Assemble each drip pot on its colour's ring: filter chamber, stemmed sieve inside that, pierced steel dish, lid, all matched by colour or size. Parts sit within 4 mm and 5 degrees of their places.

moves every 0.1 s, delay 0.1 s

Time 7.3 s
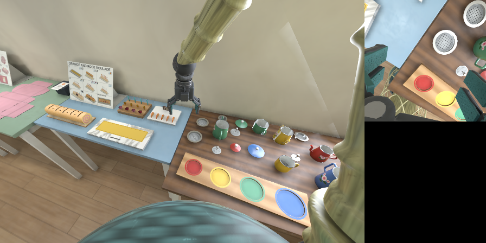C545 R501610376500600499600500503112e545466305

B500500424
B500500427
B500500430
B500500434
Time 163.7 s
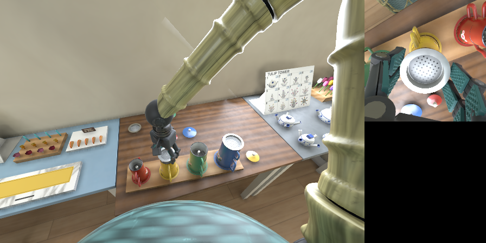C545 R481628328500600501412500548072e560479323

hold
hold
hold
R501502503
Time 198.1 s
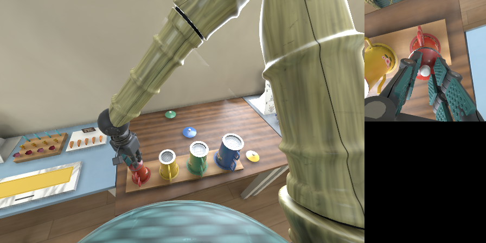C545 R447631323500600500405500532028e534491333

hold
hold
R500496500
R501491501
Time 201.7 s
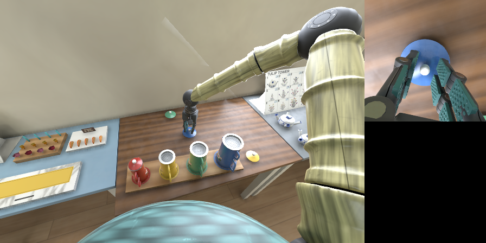C545 R510661393500600500405500533032e590524350

hold
R500500500500500500468
hold
hold
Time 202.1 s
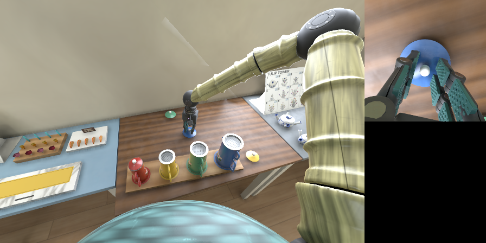C545 R510661393500600500405500533012e590525350

hold
hold
hold
R500497499
R500492499
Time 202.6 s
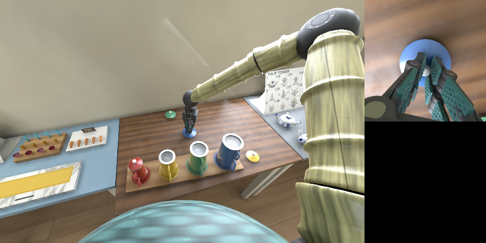C545 R511661393500600500405500533011e590524350

R500483499
R502473497
R508464490499501500500e517480484
R514459484e524476478
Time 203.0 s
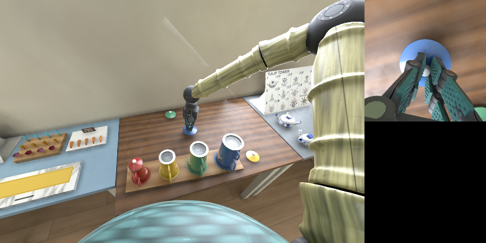C545 R512650391500600500406500533011e595518345

R520459478500502500500e527474473
R523462474500503499500e530475470
R524464472499503499500
R525465471499503500500
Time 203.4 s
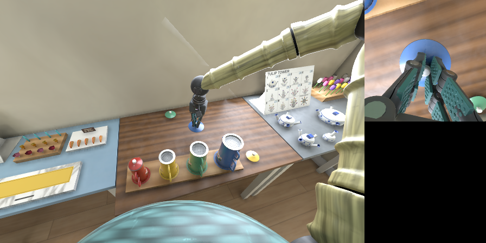C545 R522633380500600501407500536011e607506332

R526466471499503500500
R527466470499503499500
R527468470499503499500e534487462
R528470469499503500500
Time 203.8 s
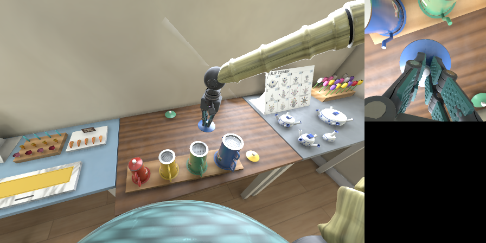C545 R533618367500600501409500541011e622498315

R531478466499503500500
R533486464499503499500
R532495464499504499500e534505463
R530502467499504499500e533510467
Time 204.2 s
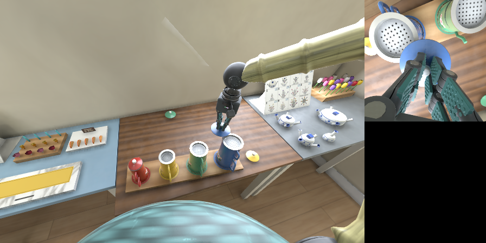C545 R547611352500600500411500545011e638498296

R525505473
R518505479499502499500
R510504487
R504502495
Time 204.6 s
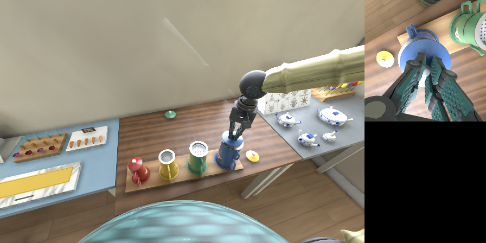C545 R555613343500600500412500548011e647501287

R501500499500500500500
hold
hold
hold
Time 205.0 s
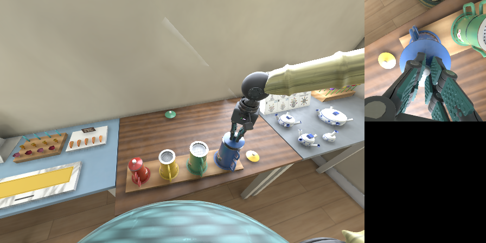C545 R556614342500600500412500548011e647501286

R500502503
R502505505
R502508503
R500511501
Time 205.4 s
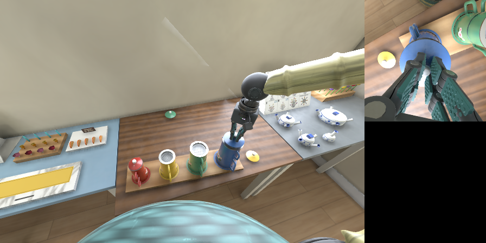C545 R557616344500600500412500548011e647502288

R499509500
R499505500
R500502500
hold
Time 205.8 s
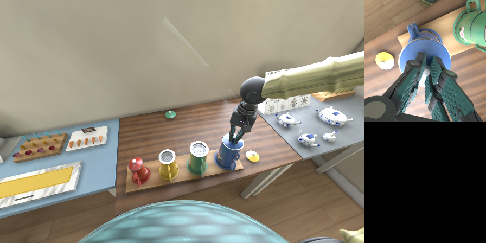C545 R557618344500600500412500548011e647503289

hold
hold
R499501500500500500517
hold
hold
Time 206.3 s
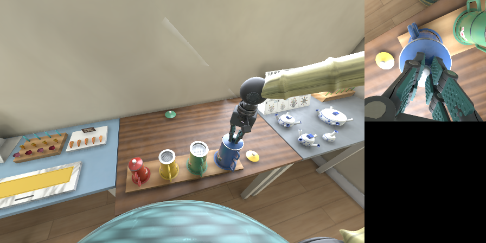C545 R557619344500600500412500548027e646503290

hold
R500499499
hold
hold
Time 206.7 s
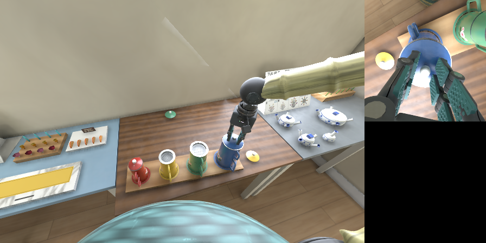C545 R557619344500600500412500548028e646503289

hold
R499496500
R501491500500500500528
R506483501500498500500e510503487
R512479502500495500500e516507482
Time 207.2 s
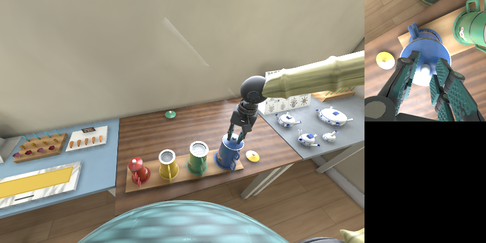C545 R557616344500600500412500548042e649503286

R523486504500491500500e522515478
R533497506500487500500e527524477
R540510507500485500500e530533478
R544520507500484499500e530538480
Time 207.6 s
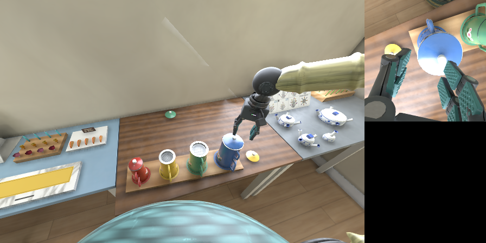C545 R569612346500600500406500533056e660513276

R544528507500483499500
R541533507500484499500
R537537506500486499500
R532539505500488499500e516534491
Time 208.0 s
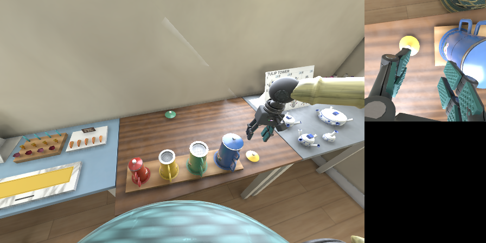C545 R587625349500600500400500509056e670530269

R522540504501491499500
R513542502501495499500
R505540501500498499500
R501537500e498508515
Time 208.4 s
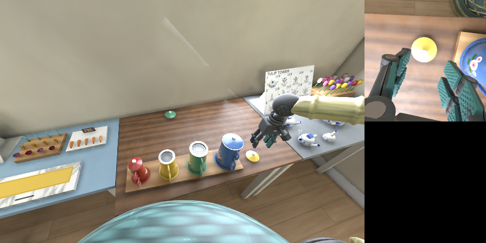C545 R596643350500600500400500498056e672538271

R500529499
R500521499
R499512500
R499505500
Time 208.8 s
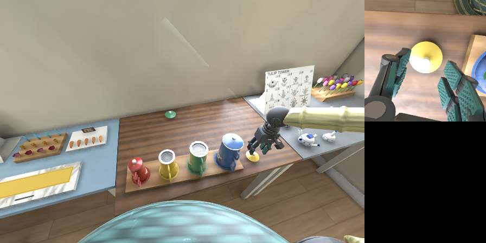C545 R596655350500600499400500498056e671540276

hold
hold
hold
hold
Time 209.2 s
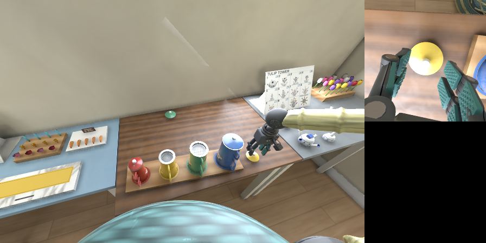C545 R597655350500600500400500498056e671540276

R499502499500500500476
R499505498
R499510499
R499513499
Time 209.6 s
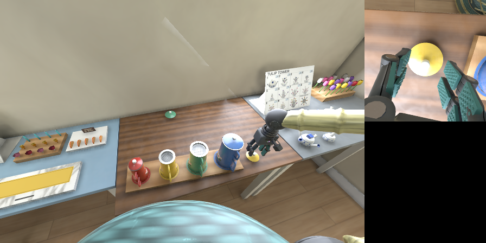C545 R596657350500600500400500498056e671540277

R499511499501499500500
R499507500
hold
hold
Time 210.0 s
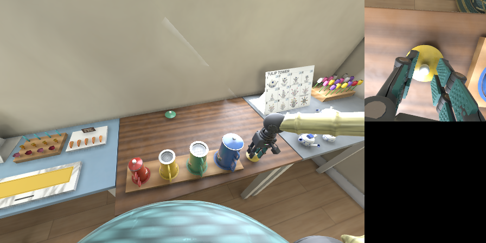C545 R596661349500600500400500497032e671541279

R500499500500500500468
hold
hold
R499500500
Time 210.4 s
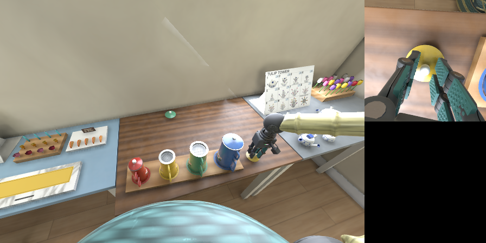C545 R596661349500600501400500497012e671541279

hold
hold
hold
hold
R500497499e502502496
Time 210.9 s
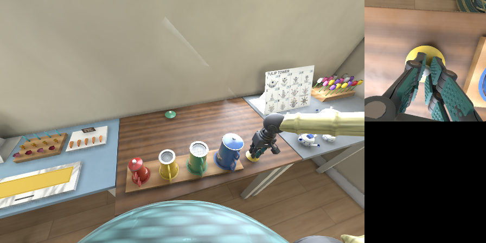C545 R596661349500600501400500497011e671541279

R499492499e503503494
R499480500e504499489
R499469500e504496485
R499460499e504494481
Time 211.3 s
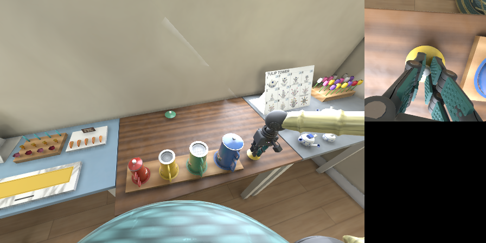C545 R596653349500600501400500497011e673541274

R499455500e503494482
R497453500
R493452499
R484453497499500500500e494480496
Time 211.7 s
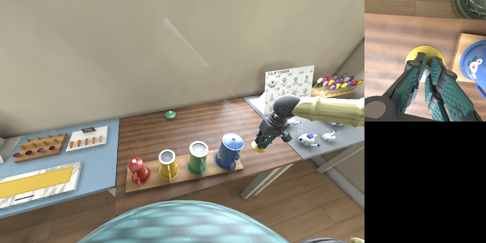C545 R595633349500600501400500497011e673537266

R474454495e490474503
R466458494
R461461493
R456465492
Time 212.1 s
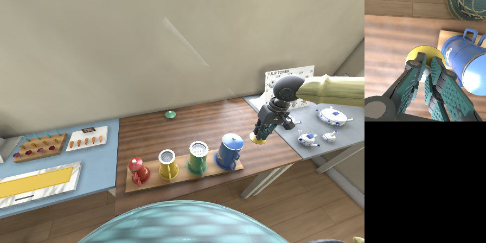C545 R582614347500600500400500497011e667522269

R453470491e474463519
R450479491e471465523
R448488490e467465527
R446495489500501501500e463466530
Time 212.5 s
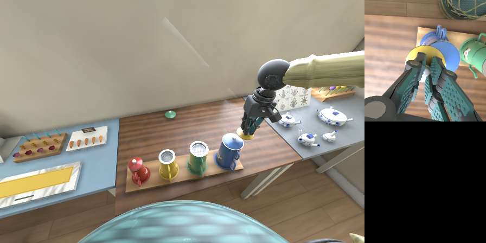C545 R560604342501600500400501497011e653505279

R445498490e459469532
R445500490
R446502489
R445504489
